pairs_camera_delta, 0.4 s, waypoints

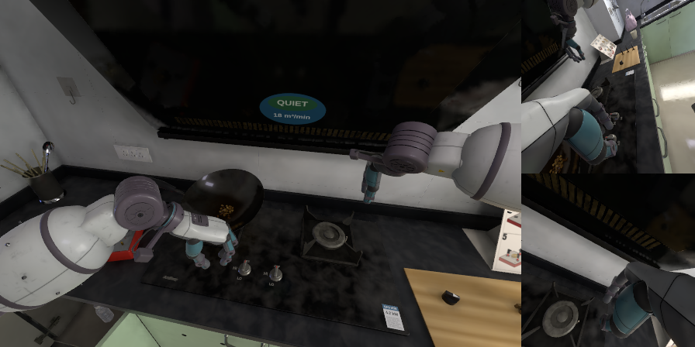R 327 60 685, 0 81 59, 37 -54 75, 25, tips 21 35 153, 30 80 154, 6 80 155. L -120 224 583, 0 81 59, -94 20 -28, 24, tips 22 -36 153, 30 -80 155, 6 -81 154. Base. Head 4 36. Camera 1547, 0 -81 -59

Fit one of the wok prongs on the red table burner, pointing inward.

R: position x=+0 y=+0 z=+0 rotation rx=-0.1 ry=+0.0 rz=+0.0 grip=+1 thumb thumb_x=+0 thumb_y=+0 thumb_z=+0 index index_x=+0 index_y=+0 index_z=+0 middle middle_x=+0 middle_y=-1 middle_z=+0 | L: position x=+1 y=+1 z=+0 rotation rx=+0.1 ry=+0.0 rz=+0.0 grip=+1 thumb thumb_x=+0 thumb_y=+0 thumb_z=+0 index index_x=+0 index_y=+0 index_z=+0 middle middle_x=+0 middle_y=+0 middle_z=+0 | base forward=-3 left=-69 turn_left=-8.6
